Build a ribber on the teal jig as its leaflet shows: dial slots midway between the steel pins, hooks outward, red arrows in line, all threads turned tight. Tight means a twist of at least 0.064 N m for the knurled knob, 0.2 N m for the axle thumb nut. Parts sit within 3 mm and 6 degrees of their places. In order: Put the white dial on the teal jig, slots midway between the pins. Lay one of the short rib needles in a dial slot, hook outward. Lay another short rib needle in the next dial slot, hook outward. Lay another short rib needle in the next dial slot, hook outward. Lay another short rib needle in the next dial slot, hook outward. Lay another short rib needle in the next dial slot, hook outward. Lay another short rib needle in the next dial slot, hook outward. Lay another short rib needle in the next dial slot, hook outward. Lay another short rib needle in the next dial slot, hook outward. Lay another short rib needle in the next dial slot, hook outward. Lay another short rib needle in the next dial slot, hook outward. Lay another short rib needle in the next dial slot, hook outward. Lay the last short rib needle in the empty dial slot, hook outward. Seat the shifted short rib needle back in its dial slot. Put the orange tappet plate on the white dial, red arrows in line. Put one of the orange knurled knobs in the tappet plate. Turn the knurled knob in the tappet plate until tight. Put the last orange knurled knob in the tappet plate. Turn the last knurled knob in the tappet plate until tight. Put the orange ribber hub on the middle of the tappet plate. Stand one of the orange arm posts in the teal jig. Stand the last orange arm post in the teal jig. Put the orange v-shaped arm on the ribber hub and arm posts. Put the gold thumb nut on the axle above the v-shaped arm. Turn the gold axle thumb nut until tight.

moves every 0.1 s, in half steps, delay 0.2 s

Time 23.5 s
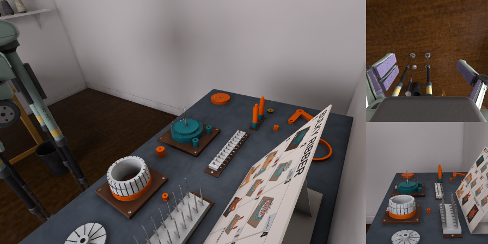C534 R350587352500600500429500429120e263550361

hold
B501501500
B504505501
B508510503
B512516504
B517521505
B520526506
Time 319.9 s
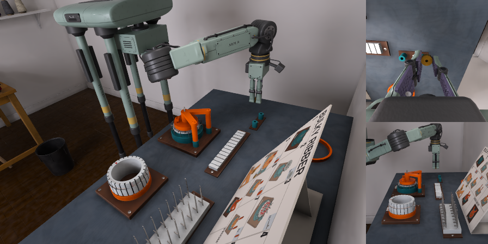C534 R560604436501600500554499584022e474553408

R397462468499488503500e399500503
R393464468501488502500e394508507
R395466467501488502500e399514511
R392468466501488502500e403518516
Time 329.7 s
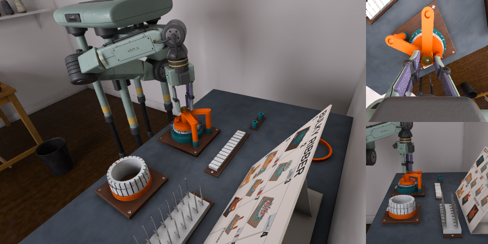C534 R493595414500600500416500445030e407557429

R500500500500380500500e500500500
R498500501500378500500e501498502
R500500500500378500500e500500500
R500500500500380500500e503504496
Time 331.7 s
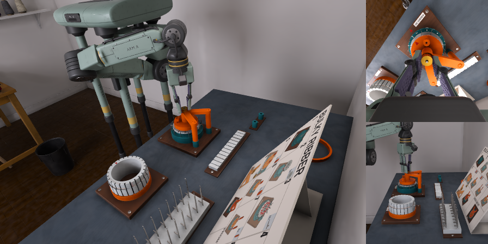C534 R493595414500600500600500493022e406552432

R498500501500622500500e500500500
R498500501500624500500e500492504
R498500501500622500500e500494504
R498502501500624500500e501506497
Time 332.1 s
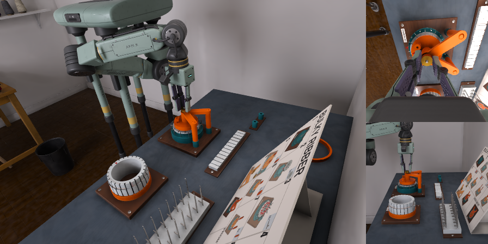C534 R493595414500600500560500420022e406550433

R498502501500622500500e501506497
R498502501500622500500e502502499
R498502501501622502500e501496502
R498502501501622502500e500498500
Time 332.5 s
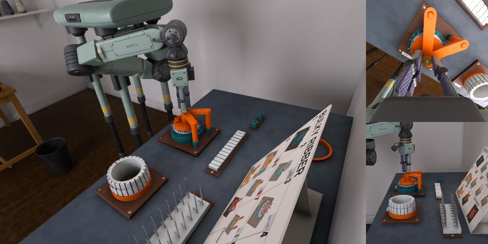C534 R493595414500600500475500403022e406550433

R498502501500622500500e500500500
R498502501500624500500e499504498
R498502501500622500500e501498502
R499502503501622502500e500500500
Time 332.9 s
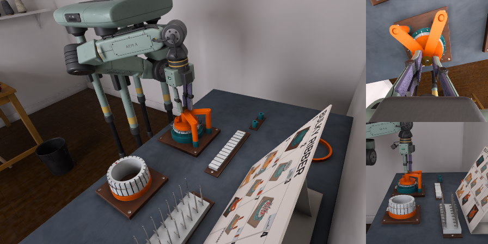C534 R493595414500600500410500457022e406550433

R499500503501622502500e502506495
R499500503500622500500e501504497
R499500503500622500500e500500500
R499500503500622500500e501498502
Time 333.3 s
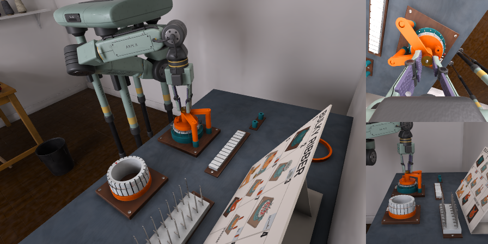C534 R493595414500600500409500542022e406550433

R500500500500620500500e501498502
R500500500500620500500e501496502
R500500500500584500500e500498500
R500500500500538500500
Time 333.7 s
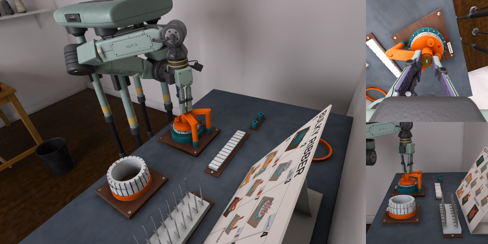C534 R493595414500600500474500596022e406550433

hold
hold
R500500500500498500510
R500500500500498500507
hold
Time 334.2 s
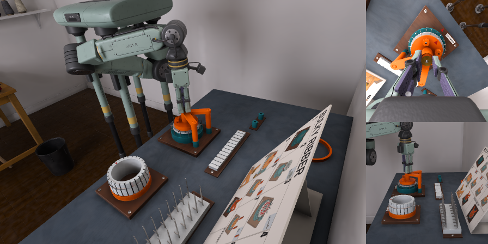C534 R493595414500600500490500600022e406550433

hold
hold
hold
hold
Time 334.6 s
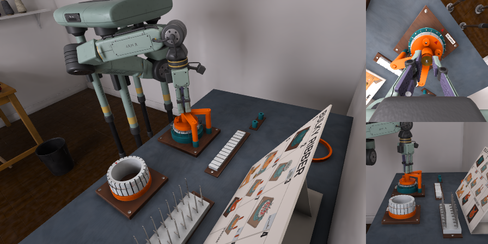C534 R493595414500600500490500599025e406550433

hold
R500500500500498500500
R500500500500464500500
R500500500500420500500
R500502500500396500500e505528482
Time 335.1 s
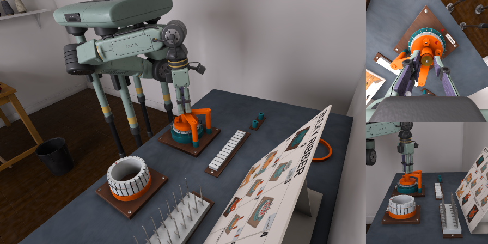C534 R493595414500600500487500599030e406551432

R500502500500388500500e505522487
R501500502500388500500e504508494
R500500500500388500500e502500499
R497500499499388503500e502498499
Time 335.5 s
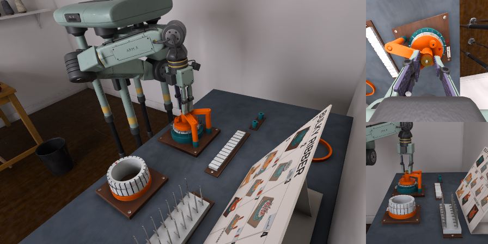C534 R493595414501600500423500564030e406557429

R500500500500386500500e501504497
R502500499500388500500e501496502
R500500500500388500500e501504497
R498500501500390500500e502502499
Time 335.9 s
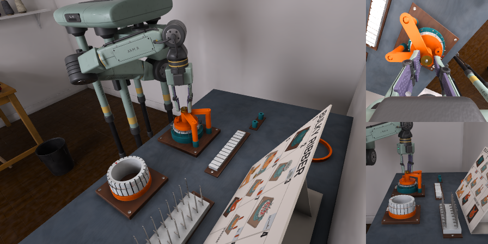C534 R493595414500600500401500487030e407557429

R500500500500386500500e499496503
R500500500500390500500e500492504
R500500500500390500500e502500499
R500500500500386500500e502500499
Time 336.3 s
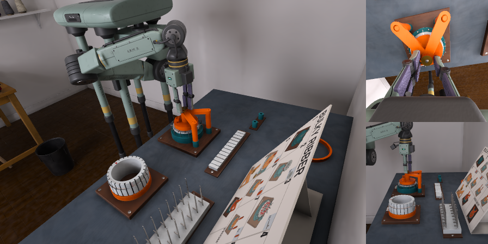C534 R493595414500600500440500420030e406556429

R500500500500388500500e502500499
R500500500500390500500e501504497
R500500500500386500500e502500499
R500500500500388500500e501496502
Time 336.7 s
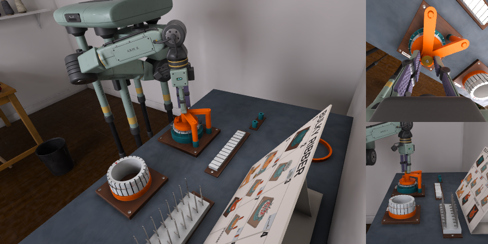C534 R493595414500600500507500400030e407557429

R500500500500390500500e501498502
R500500500500390500500e499496503
R500500500500390500500e500500500
R500500500500386500500e501502497
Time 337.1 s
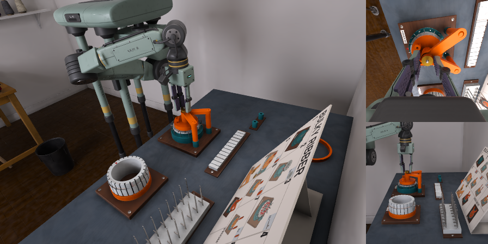C534 R493595414500600500583500445030e407557429

R500500500500386500500e500500500
R500500500500388500500e500500500
R498500501500394500479e501506497
R500500500500424500500
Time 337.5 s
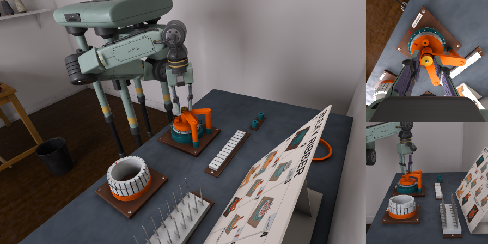C534 R493595414500600500597500523030e407557429

R500500500500466500500e501506497
hold
hold
hold
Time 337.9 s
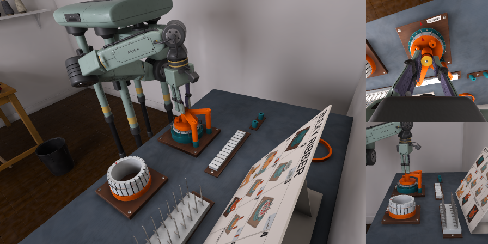C534 R493595414500600500578500562023e407558428

hold
hold
R499500498500546500500e496474515
R499500498500590500500e493450530
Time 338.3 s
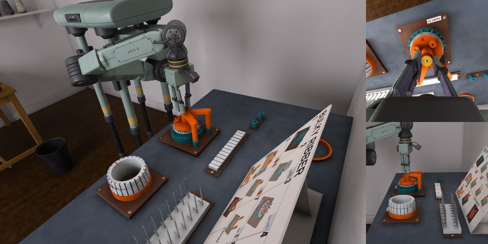C534 R493595414500600500578500562023e407558428

R499500498500610500500e494460525
R497500499500614500500e498472519
R497500499500614500500e500488509
R497500499498616501500e500500500
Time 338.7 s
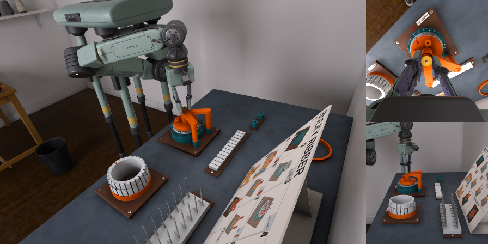C534 R493595414501600500600499507022e406550433

R497500499501614502500e501502497
R497502499501612502500e500498500
R498502501500612500500e499498503
R496502502499612503500e499496503
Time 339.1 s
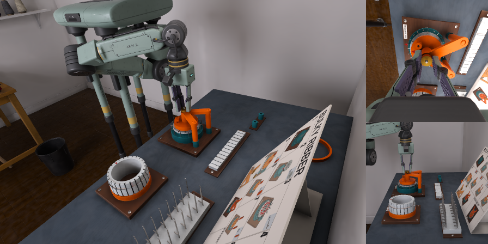C534 R493595414501600500573500431022e406550433

R496502502501612502500e501498502
R496502502501612502500e501504497
R496502502500614500500e500508496
R496502502500616500500e499496503
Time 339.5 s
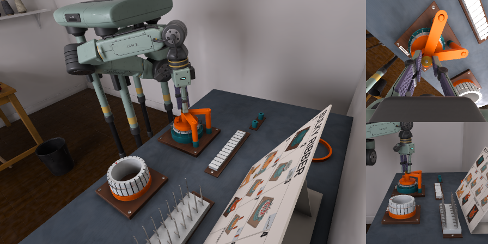C534 R493595414500600500501500400022e406550433

R499502503501614502500e501494502
R499502503501614502500e501502497
R499502503500612500500e499504498
R499500503500616500500e500502500
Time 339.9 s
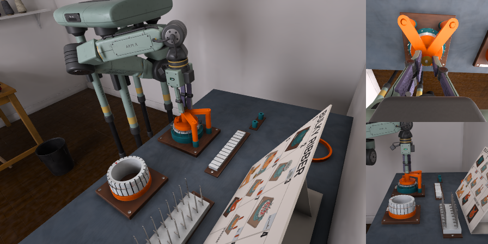C534 R493595414500600500435500424022e406550433

R499500503500614500500e501506497
R499500503500614500500e501498502
R501500502500614500500e499494503
R501500502500612500500e499502498
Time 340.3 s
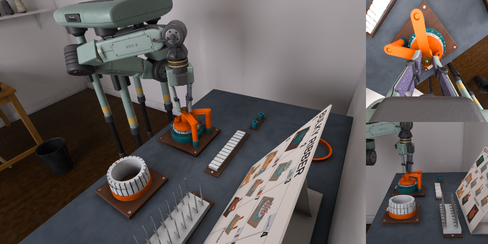C534 R493595414500600500400500494022e406550433

R501500502500612500500e500506496
R501500502500614500500e499496503
R500500500500612500500e499490507
R500500500500606500500e499498503
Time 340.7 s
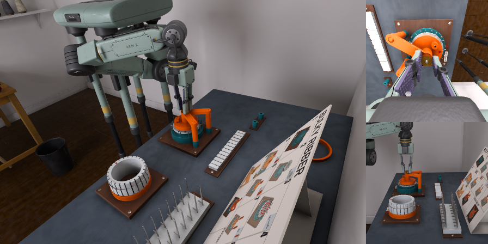C534 R493595414500600500435500576022e406550433

R500500500500568500500
hold
Re498504496
hold
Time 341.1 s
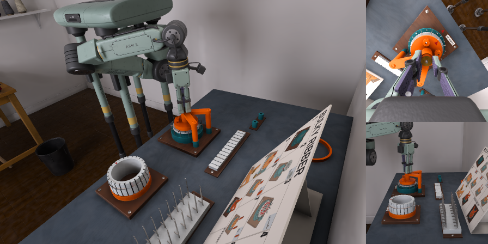C534 R493595414500600500488500599022e406549434

hold
R500500500500500500510
R500500500500500500507
hold
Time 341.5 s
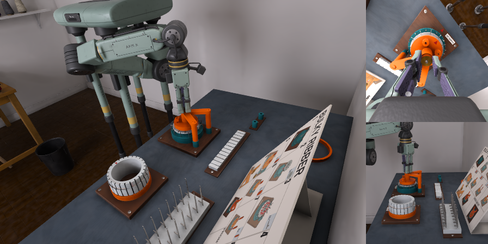C534 R493595414500600500490500599022e406550433

hold
R500500500500492500500
R500500500500452500500
R500500500500408500500e503544474
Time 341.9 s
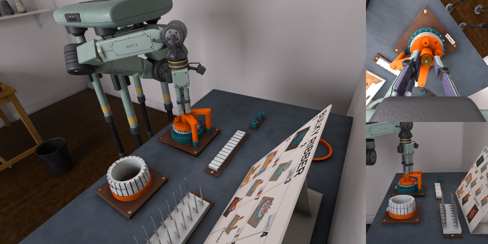C534 R493595414500600500489500599030e406550433

R500502500500384500500e504532480
R500500500500376500500e502516490
R500500500500376500500e503512492
R500500500500380500500e501504497
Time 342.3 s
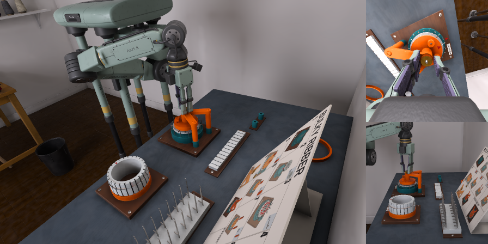C534 R493595414500600500431500572030e406556429

R500500500500380500500e500492504
R500500500500380500500e500492504
R500500500501378502500e501502497
R500500500500378500500e503504496
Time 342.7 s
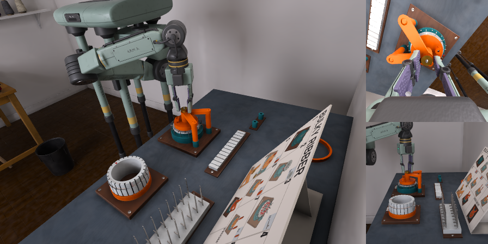C534 R493595414500600500400500493030e406556429

R500500500500378500500e500500500
R500500500500380500500e500502500
R500500500500380500500e500500500
R499500498500378500500e499496503
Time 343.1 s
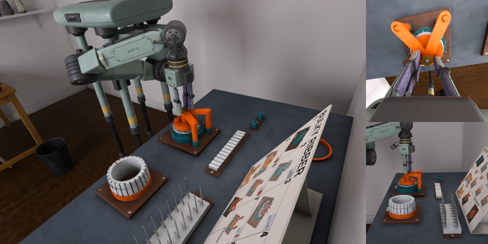C534 R493595414500600500442500419030e407557429

R499500498500378500500e500492504
R500500500500378500500e502502499
R500500500500376500500e503506496
R500500500500380500500e500500500
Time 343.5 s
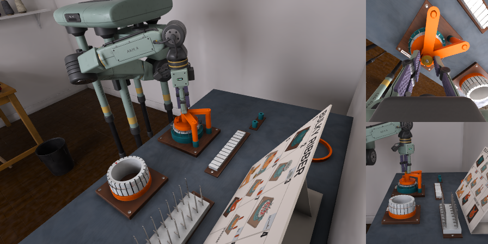C534 R493595414500600500526500403030e406557429

R500500500500380500500e498490505
R500500500500380500500e501496502
R500500500500382500500e501506497
R500500500500378500500e500502500
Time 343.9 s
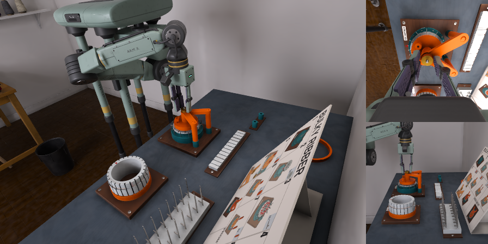C534 R493595414500600500591500458030e406556429

R500500500500378500500e500500500
R500500500500386500479e501504497
R500500500500426500500
hold
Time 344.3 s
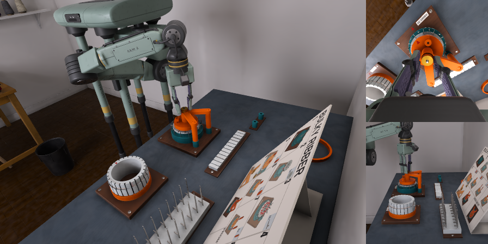C534 R493595414500600500590500543030e407557429

R500500500500496500500
hold
hold
hold
